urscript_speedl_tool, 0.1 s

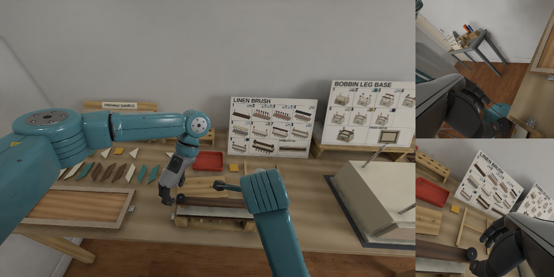R 137 456 246, 0 100 -1, 51 0 86, 37, tips 15 21 124, 21 73 125, 4 73 125. L -99 455 261, 0 100 0, 49 0 87, 38, tips 15 -21 124, 21 -73 126, 4 -73 125. Base. Camera 1425, 0 68 74, 100 0 0

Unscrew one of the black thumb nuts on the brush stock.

speedl(in_tool([0.000, 0.000, 0.000, 0.00, 0.00, 0.00]), a=5) # right
rq_move(157) # right
set_thumb([0.000, 0.000, 0.000]) # right
set_index([0.000, 0.000, 0.000]) # right
set_middle([0.000, 0.000, 0.000]) # right
speedl(in_tool([0.000, 0.000, 0.000, 0.00, 0.00, 0.00]), a=5) # left
rq_move(154) # left
set_thumb([0.000, 0.000, 0.000]) # left
set_index([0.000, 0.000, 0.000]) # left
set_middle([0.000, 0.000, 0.000]) # left
set_base([0.015, -0.006, 0.01])
